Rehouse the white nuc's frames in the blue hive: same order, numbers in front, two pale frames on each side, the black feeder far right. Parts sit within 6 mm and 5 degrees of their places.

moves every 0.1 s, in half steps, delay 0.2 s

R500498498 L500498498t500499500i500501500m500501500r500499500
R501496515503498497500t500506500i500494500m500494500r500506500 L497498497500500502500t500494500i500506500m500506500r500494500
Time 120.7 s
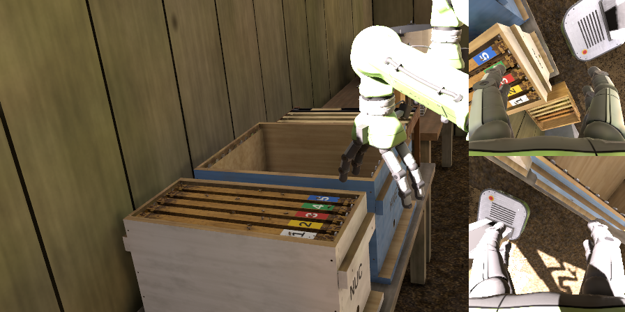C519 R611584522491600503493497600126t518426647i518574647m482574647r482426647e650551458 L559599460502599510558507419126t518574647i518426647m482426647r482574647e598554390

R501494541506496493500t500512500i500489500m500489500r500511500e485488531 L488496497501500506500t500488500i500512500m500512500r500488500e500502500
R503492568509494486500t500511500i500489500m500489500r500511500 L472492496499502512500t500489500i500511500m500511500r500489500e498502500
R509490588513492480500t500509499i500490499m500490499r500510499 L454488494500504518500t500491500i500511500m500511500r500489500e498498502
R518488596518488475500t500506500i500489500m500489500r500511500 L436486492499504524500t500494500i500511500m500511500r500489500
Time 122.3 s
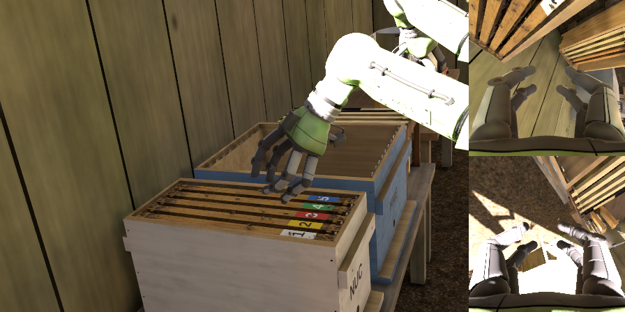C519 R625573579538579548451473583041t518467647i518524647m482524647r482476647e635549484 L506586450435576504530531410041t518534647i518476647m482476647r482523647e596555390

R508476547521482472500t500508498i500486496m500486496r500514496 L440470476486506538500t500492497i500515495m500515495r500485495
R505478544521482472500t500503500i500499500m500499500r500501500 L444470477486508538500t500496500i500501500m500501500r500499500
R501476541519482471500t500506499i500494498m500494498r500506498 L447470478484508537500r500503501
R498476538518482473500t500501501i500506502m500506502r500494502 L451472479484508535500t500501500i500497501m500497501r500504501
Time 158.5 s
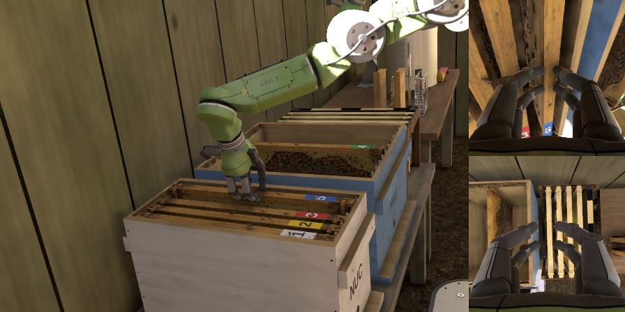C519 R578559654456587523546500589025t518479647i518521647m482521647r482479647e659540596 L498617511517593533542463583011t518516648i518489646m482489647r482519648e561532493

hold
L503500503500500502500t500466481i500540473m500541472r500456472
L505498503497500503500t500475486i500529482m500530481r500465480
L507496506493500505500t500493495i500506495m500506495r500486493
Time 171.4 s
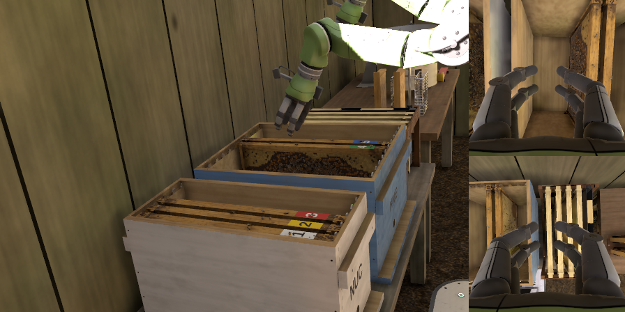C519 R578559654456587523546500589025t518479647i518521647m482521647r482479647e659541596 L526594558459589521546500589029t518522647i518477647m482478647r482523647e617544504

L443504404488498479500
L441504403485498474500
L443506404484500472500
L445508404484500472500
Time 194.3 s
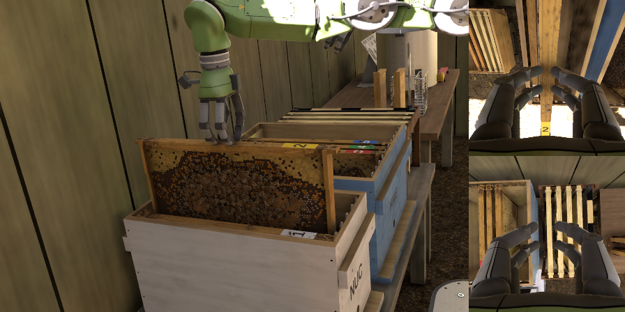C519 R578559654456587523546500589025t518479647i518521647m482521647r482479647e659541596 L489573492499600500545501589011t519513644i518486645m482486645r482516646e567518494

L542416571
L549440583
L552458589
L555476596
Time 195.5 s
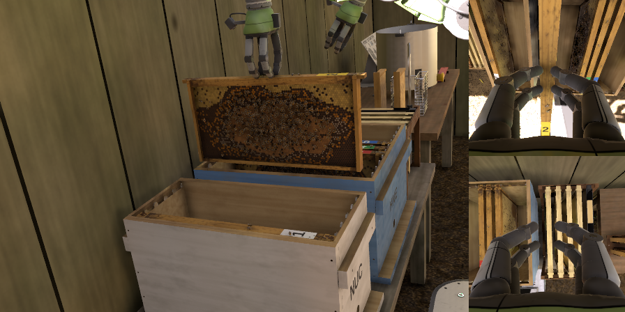C519 R578559654456587523546500589025t518479647i518521647m482521647r482479647e659541596 L517553545499600499545501589011t519513644i518486645m482486645r482515646e586508514

L549534583
L542556569
L537574557
L529592543
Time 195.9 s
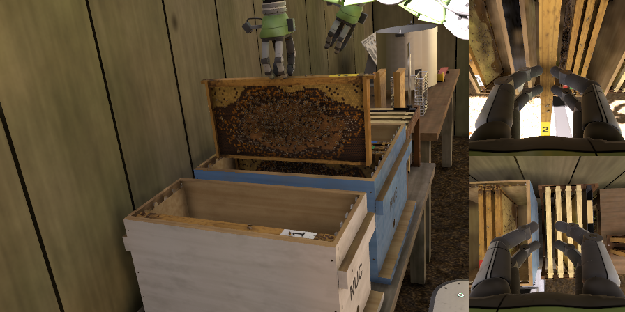C519 R578559655456587523546500589025t518479647i518521647m482521647r482479647e659541596 L526560563499600499545501589011t519513644i518486645m482486645r482515646e590510520

L522600531
L516602522
L513602517
L512602513
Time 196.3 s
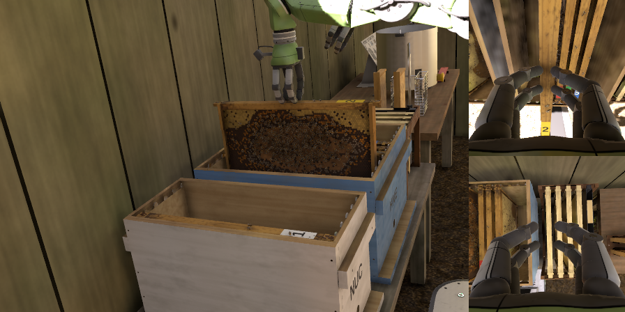C519 R578559655456587523546500589025t518479647i518521647m482521647r482479647e659541596 L531581572500600499545501589011t519513644i518486645m482486645r482516646e592519524

L510596510
L507582506
L504566501
L502548498
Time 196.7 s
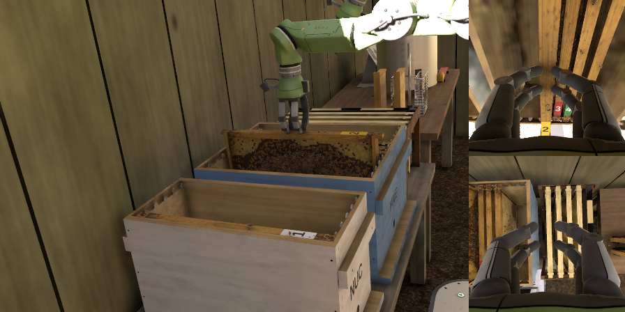C519 R578559655456587523546500589025t518479647i518521647m482521647r482479647e659541596 L533604575500600499545501589011t519513644i518486645m482486645r482515646e592529526

L500532498
L500522498
L501518496
L500508498
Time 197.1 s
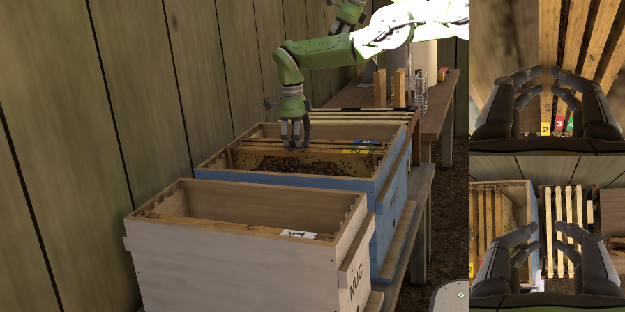C519 R578559655456587523546500589025t518479647i518521647m482521647r482479647e659541596 L533616576500600499545501589011t519513644i518486645m482486645r482515646e591534527

L502502498
hold
hold
L502502498t500481490i500531481m500531482r500467480
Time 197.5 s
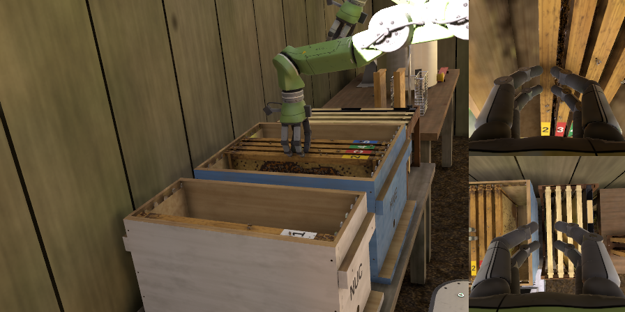C519 R578559654456587523546500589025t518479647i518521647m482521647r482479647e659541596 L533619576500600499545501589011t519513644i518486645m482486645r482515646e591536528

Lt500491497i500518492m500517492r500481491e500508500
L502498498t500504501i500500499m500500499r500499499
Lt500509502i500493501m500493501r500506501
L502496498t500510503i500492502m500492502r500507502
L505496495t500506502r500507502
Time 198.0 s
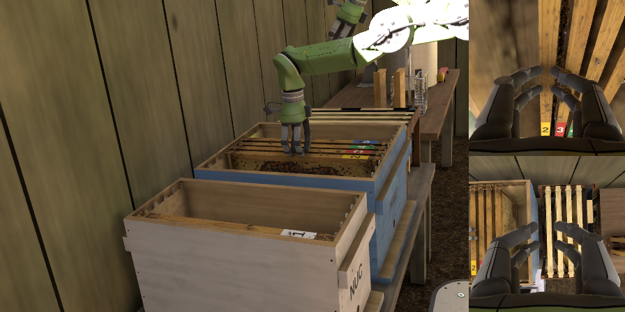C519 R579559654456587523546500589025t518479647i518521647m482521647r482479647e659541596 L533619576499600500545501589011t519513644i518486645m482486645r482515646e591536528

L505490495i500497501m500497501r500503501
L503484497
Re498498502 L502468498e502500498
L501452494
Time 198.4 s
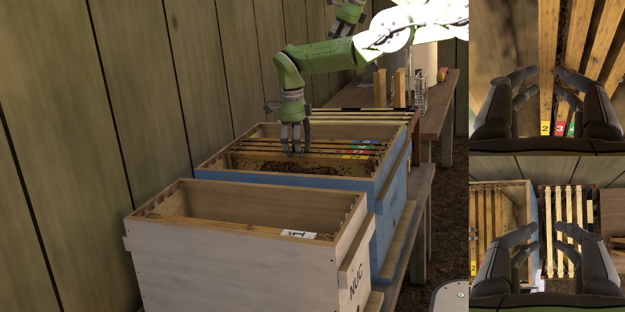C519 R578559655456587523546500589025t518479647i518521647m482521647r482479647e659541596 L533617576499600500545501589028t519522647i518478647m482478647r482522647e591536527

L496430483
L486416468
L480426453505500507500
L476448441507500514500
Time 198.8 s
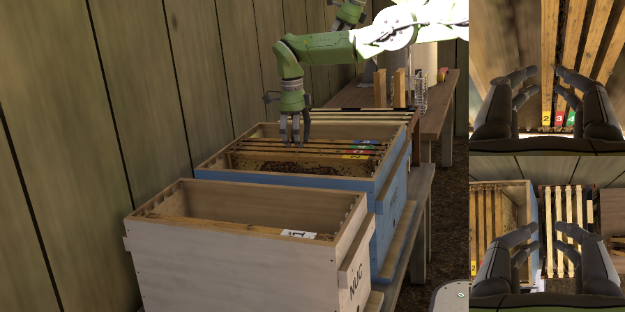C519 R578559655456587523546500589025t518479647i518521647m482521647r482479647e659541596 L533608575499600500545500589028t519522647i518478647m482478647r482522647e592534526

L474474431511500523500
L469484426514500530500
L466488413517500533500
L458486401517500534500
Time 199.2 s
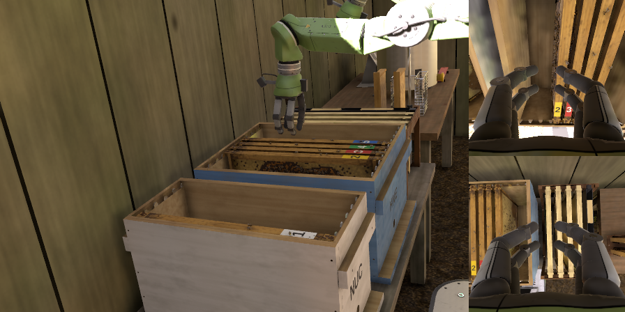C519 R578559655456587523546500589025t518479647i518521647m482521647r482479647e659541596 L527597564490599505545500589028t519522647i518478647m482478647r482522647e598534517

L454490394517500534500
L452494393515500532500
L451498395510500527500
L452500401504498521500
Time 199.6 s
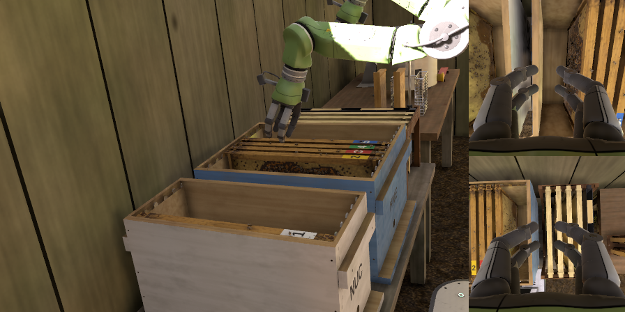C519 R578559654456587523546500589025t518479647i518521647m482521647r482479647e659541596 L519594545467593517546500589028t519522647i518478647m482478647r482522647e610540504

L451502407488496508500
L450502411473494492500
L449504415467494482500
L449508417465494480500
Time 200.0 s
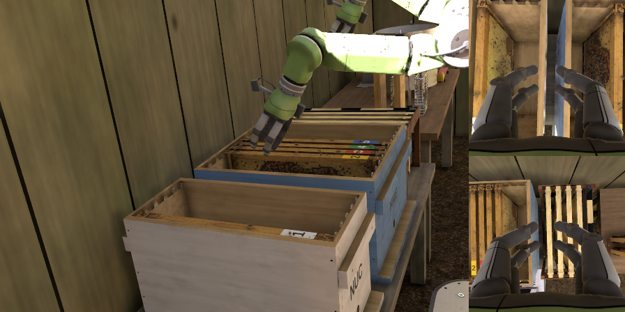C519 R578559654456587523546500589025t518479647i518521647m482521647r482479647e658541596 L508594524454587519545504589028t519522647i518478647m482478647r482522647e612543499

L449510417465492482500
L451508417465492482500
L457508427465494482500
L462508438465494482500
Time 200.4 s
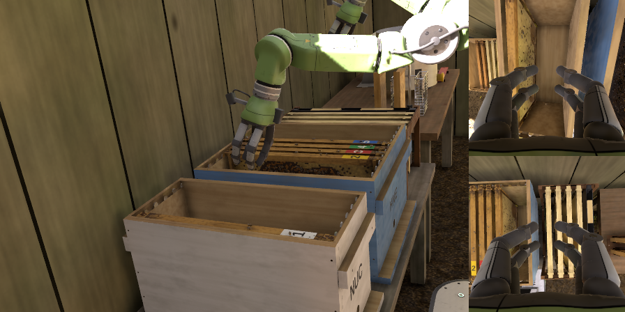C519 R578559655456587523546500589025t518479647i518521647m482521647r482479647e659541596 L498596506466594497542519589028t519522647i518478647m482478647r482522647e596539500

L467516446469494483500
L470524450474494486500
L475544458483496492500
L481560467
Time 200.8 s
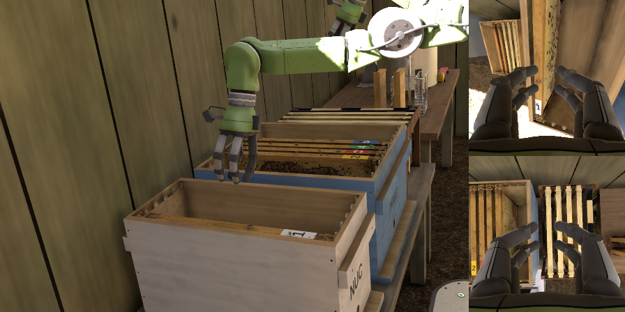C519 R578559654456587523546500589025t518479647i518521647m482521647r482479647e659541596 L489599492479594474542533585028t519522647i518478647m482478647r482522647e579534501

L492556482
L497536493
L502516500500502502500
hold
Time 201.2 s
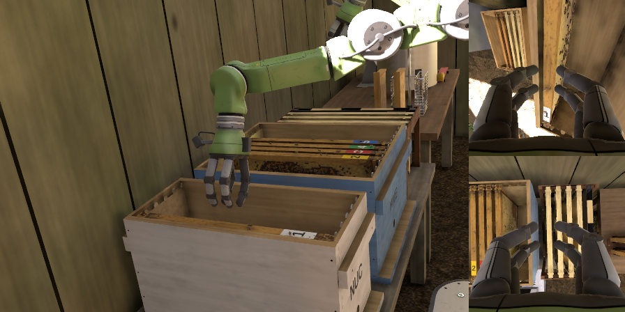C519 R578559654456587523546500589025t518479647i518521647m482521647r482479647e659541596 L485609484484593467542537583028t519522647i518478647m482478647r482522647e571534500

hold
hold
hold
hold
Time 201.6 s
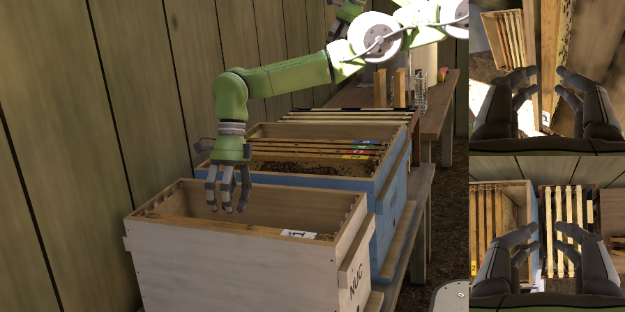C519 R578559654456587523546500589025t518479647i518521647m482521647r482479647e659541596 L485612484483593467542538582028t519522647i518478647m482478647r482522647e571535500

L502500500
L500502500
hold
L502500498
hold
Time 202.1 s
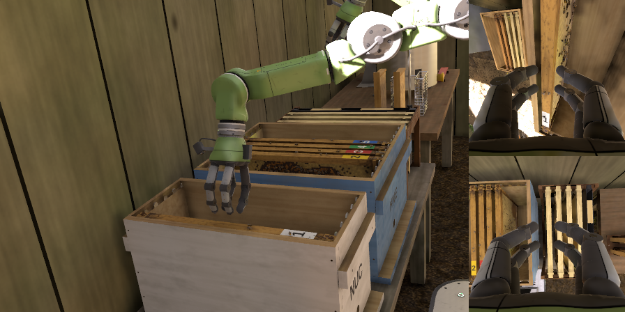C519 R578559654456587523546500589025t518479647i518521647m482521647r482479647e659541596 L484612484483593467542538582028t519522647i518478647m482478647r482522647e571535500

hold
L502506498
L502516498
L501526496
L499530494
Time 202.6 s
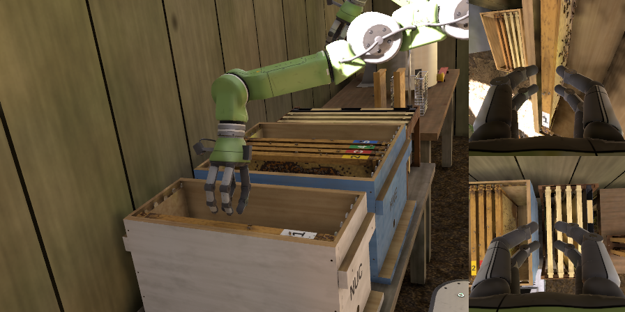C519 R578559654456587523546500589025t518479647i518521647m482521647r482479647e659541596 L485613484483593467542538582028t519522647i518478647m482478647r482522647e570535500

L498526491
L498516491
L501510496
L504508501
